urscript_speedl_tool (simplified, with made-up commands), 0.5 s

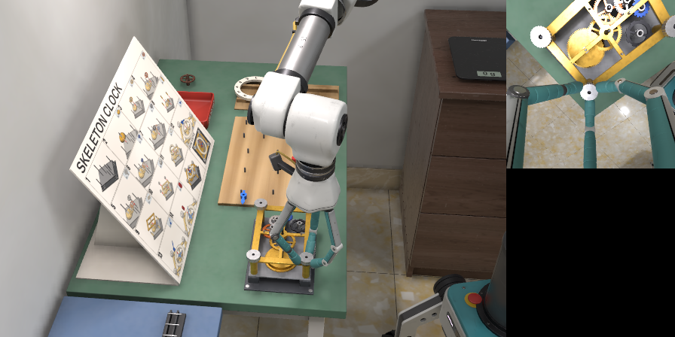R 78 874 794, -2 100 3, 97 1 25, 18, tips 0 -18 198, 13 6 198, -12 6 198. Base. Camera 946, -1 65 76, 100 2 0

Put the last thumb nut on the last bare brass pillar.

speedl(in_tool([-0.003, -0.003, 0.001, -0.06, 0.03, 2.10]), a=5)
rq_move(251)
set_thumb([0.000, 0.000, 0.000])
set_index([0.000, 0.000, 0.000])
set_middle([0.000, 0.000, 0.000])
set_base([0.000, 0.000, 0.000])
